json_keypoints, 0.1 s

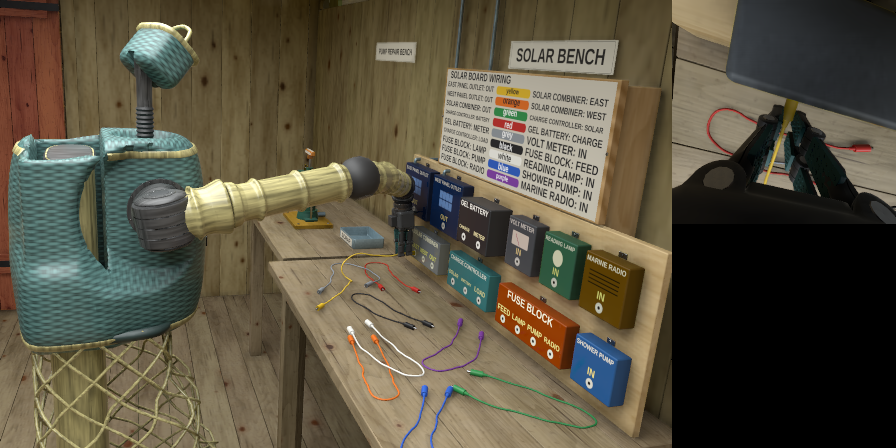R 922 192 89, 10 -1 -99, -8 -100 0, 13. Base. Camera -95 -1675 726, 36 90 -26, 93 -36 5
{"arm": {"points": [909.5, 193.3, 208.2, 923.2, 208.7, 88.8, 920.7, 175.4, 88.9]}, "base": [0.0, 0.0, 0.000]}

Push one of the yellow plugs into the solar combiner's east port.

{"arm": {"points": [913.4, 193.3, 207.8, 927.3, 202.4, 88.5, 925.8, 182.0, 88.5]}}
